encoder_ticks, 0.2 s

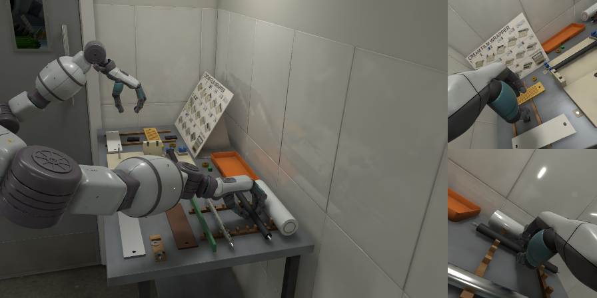R joints 78 34 -87 76 -8 -42 93, 935 -162 830, 50 -1 -87, 87 0 50, 17, tips 21 37 153, 34 74 155, 9 75 155. L joints 27 33 16 114 35 -92 1, 623 473 971, 0 0 -100, -100 -1 0, 41, tips 21 -28 153, 33 -89 154, 9 -89 154. Torso joints 516. Base. Camera 523 -1140 1476, 28 88 -39, 96 -28 5
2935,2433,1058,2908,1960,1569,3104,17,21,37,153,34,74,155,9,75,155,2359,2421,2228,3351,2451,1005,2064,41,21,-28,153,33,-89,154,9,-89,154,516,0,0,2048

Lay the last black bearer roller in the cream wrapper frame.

2959,2447,1053,2946,1994,1546,3081,2,23,50,149,33,67,152,8,68,151,2358,2421,2229,3352,2452,1005,2064,41,21,-27,153,33,-88,154,9,-89,154,516,0,0,2048
